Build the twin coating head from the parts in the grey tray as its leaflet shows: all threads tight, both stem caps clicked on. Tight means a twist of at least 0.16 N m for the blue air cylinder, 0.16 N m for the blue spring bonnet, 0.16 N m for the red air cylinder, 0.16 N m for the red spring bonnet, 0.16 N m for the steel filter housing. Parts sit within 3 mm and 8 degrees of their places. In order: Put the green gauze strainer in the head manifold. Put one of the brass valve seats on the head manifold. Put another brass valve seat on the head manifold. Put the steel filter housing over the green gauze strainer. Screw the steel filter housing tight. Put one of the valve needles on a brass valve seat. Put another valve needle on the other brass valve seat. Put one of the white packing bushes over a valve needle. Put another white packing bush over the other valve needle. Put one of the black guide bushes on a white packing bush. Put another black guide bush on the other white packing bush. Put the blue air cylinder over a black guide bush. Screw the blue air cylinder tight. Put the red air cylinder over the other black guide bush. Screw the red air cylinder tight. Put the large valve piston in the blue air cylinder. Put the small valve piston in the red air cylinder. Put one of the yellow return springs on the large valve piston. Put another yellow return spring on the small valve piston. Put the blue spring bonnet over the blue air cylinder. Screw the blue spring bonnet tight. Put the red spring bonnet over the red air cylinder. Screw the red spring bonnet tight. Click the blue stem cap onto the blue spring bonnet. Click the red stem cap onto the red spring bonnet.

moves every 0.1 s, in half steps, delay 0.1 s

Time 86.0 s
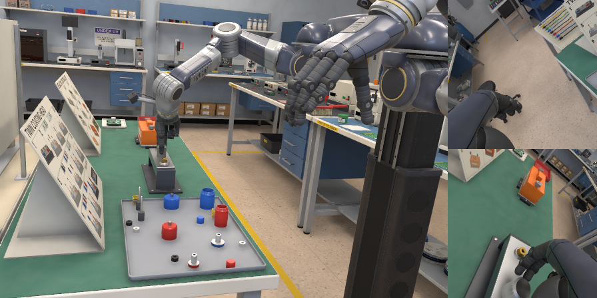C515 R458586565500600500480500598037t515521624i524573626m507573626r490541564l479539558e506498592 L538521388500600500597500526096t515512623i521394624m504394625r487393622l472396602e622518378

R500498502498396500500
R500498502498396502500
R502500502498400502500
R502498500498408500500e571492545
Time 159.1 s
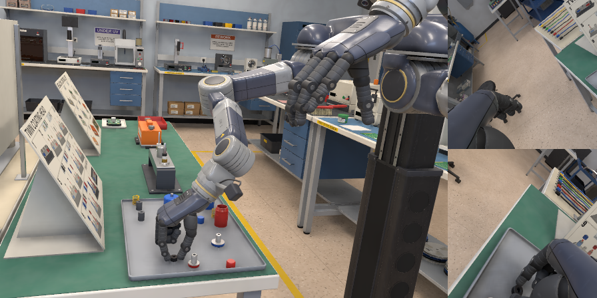C515 R483608439499600500404499474003t515534624i515561626m507543574r490540566l479539559e499535522 L538521388500600500597500526096t515512623i521394624m504394625r487393622l472396602e622518378

Ri501494499m500500497r500501498
hold
hold
R503492504
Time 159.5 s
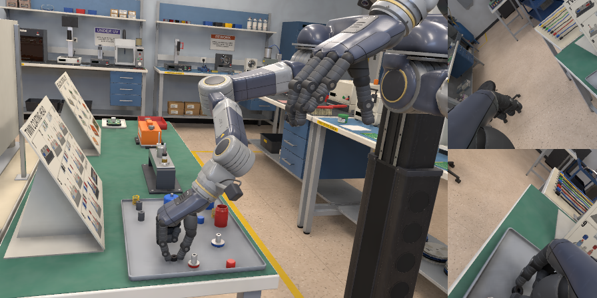C515 R483608439499600500404499474002t515535625i516560626m507544570r490541563l479539557e499535522 L538521388500600500597500526096t515512623i521394624m504394625r487393622l472396602e622518378

R503476506e493482507
R498448514e485468519
R497426529e479462532
R492420550t501505498m500500499r500500499l500500499e475460553
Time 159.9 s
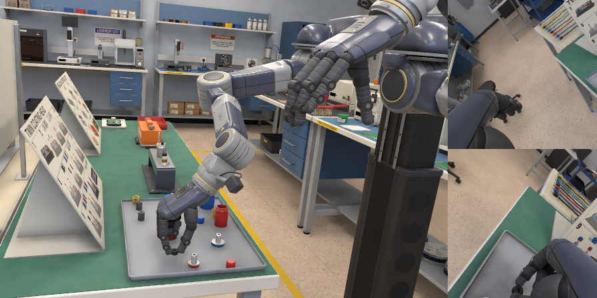C515 R483602440500600500404500473002t514535625i516560626m507544570r490541563l479539557e498532524 L538521387500600500597500526096t515512623i521394624m504394625r487393622l472396602e622518378

R487426569e475462569
R484434582e479468581
R483444590e485470588
R484452594e490470597
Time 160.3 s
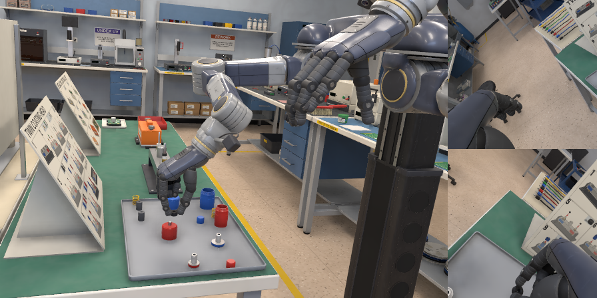C515 R480586454500600500404500473002t515535624i516560626m507544569r490541562l478539556e492524538 L538521388500600500597500526096t515512623i521394624m504394625r487393622l472396602e622518378

R482456596e498472598
R482462598e507476600
R482466598e515480601
R481470601e524480603
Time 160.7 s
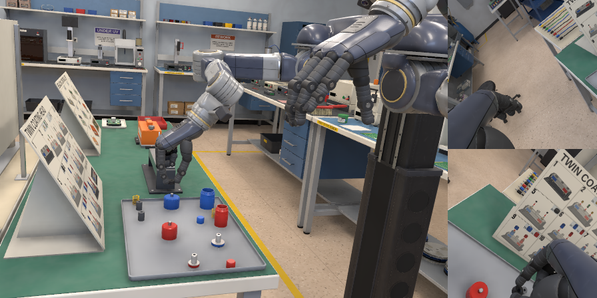C515 R476577474500600500404500473002t515535624i516560626m507544569r490541562l478539556e492518560 L538521388500600500597500526096t515512623i521394624m504394625r487393622l472396602e622518378

R481472601e532478602
R481474601e540482601
R481478603e551484599
R481480603t502505499e559484595
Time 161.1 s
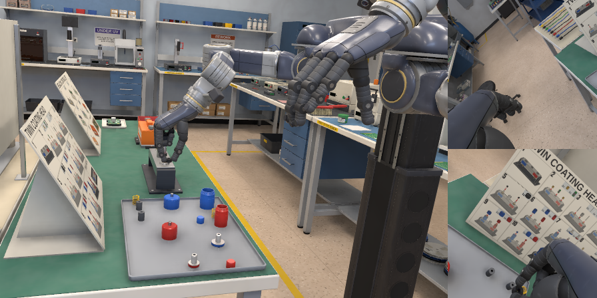C515 R471571496500600500404500473002t515535624i516560626m507544569r490541562l478539556e499513583 L538521388500600500597500526096t515512623i521394624m504394625r487393622l472396602e622518378

R481482603e566488588
R481484603e570492579
R481486603e576496574
R479486603e578492566
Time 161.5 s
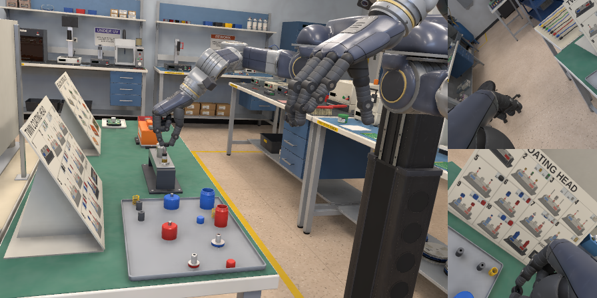C515 R467567518500600500404500473002t516535625i516560626m507544569r490541562l478539556e513511602 L538521388500600500597500526096t515512623i521394624m504394625r487393622l472396602e622518378

R479490605e579498558
R481492603e577498550
R481492603e572498538
R479496603500500500500e564506530
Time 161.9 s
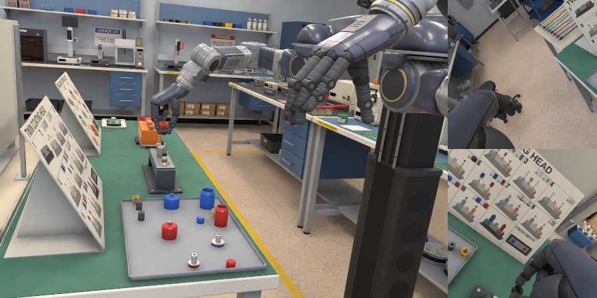C515 R462565541500600500404500473002t516535625i516560626m507544569r490541562l478539556e531510615 L538521388500600500597500526096t515512623i521394624m504394625r487393622l472396602e622518378

R479498603e561510526
R481502603e552512519 Le500498500
R483506602e545518515
R482510594e534518510
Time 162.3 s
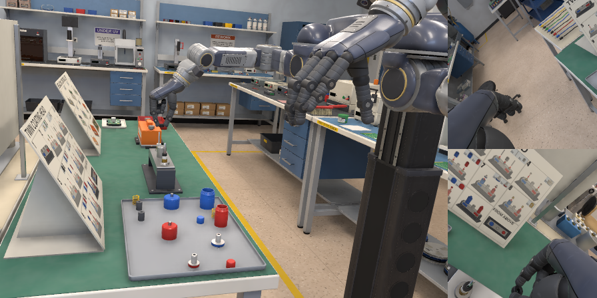C515 R457564563500600500404500473002t516535625i516560626m507544569r490541562l478539556e544512620 L538521388500600500597500526096t515512623i521394624m504394625r487393622l472396602e622518378

R484514582e523516506
R490516559
R496512535
R499506516
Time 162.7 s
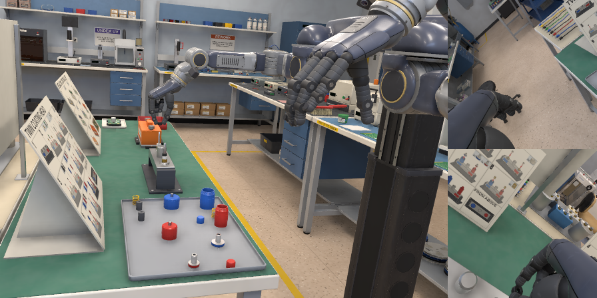C515 R454567581500600500404500473002t516535625i516560626m507544569r490541562l478539556e550516622 L538521388500600500597500526096t515512623i521394624m504394625r487393622l472396602e622518378

hold
hold
hold
hold
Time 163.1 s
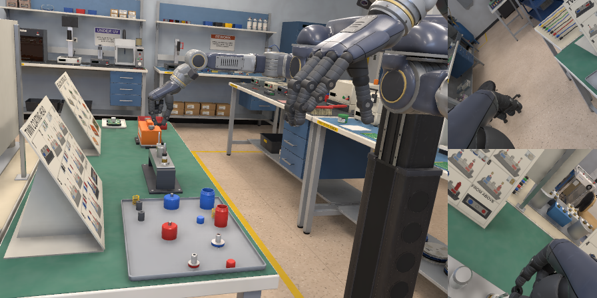C515 R453568583500600500404500473002t516535625i516560626m507544569r490541562l478539556e550517622 L538521388500600500597500526096t515512623i521394624m504394625r487393622l472396602e622518378

R504508499
R504518499
R504526499t499505499i500493498
R502528498
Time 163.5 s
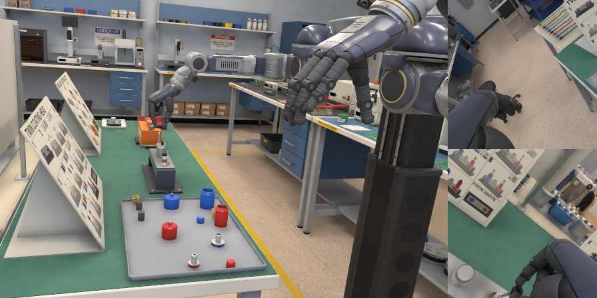C515 R454571583500600500404500473002t516535625i516560626m507544569r490541562l478539556e550518622 L538521388500600500597500526096t515512623i521394624m504394625r487393622l472396602e622518378

R502526500
R502526500e502510500
R502534500e500514498
R502540500e497520496
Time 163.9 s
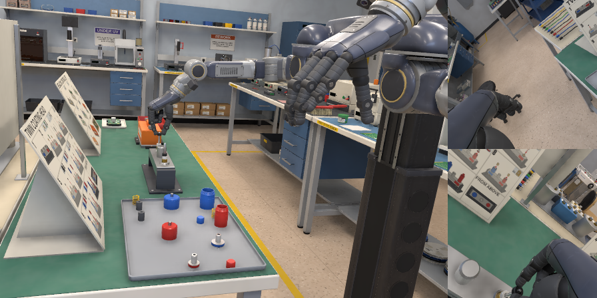C515 R454577583500600500404500473003t515534625i516559626m507544569r490541562l478539556e550521622 L538521388500600500597500526096t515512623i521394624m504394625r487393622l472396602e622518378

R502534500e500518498
R502520502e498508498
R502508500
hold
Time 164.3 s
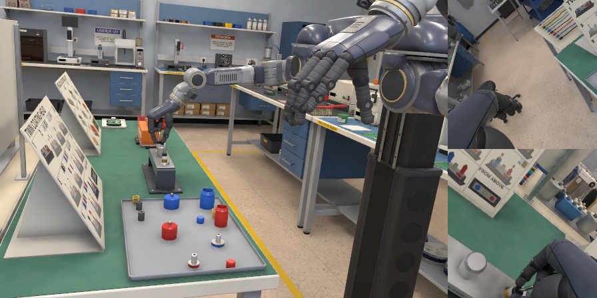C515 R454584583500600500404500473003t515534625i516559626m507544569r490541562l478539556e550524621 L538521388500600500597500526096t515512623i521394624m504394625r487393622l472396602e622518378

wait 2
Rt501503499i501497499
Rt501500500i500499500
Rt500498500i500502500
Rt500497500i500503500
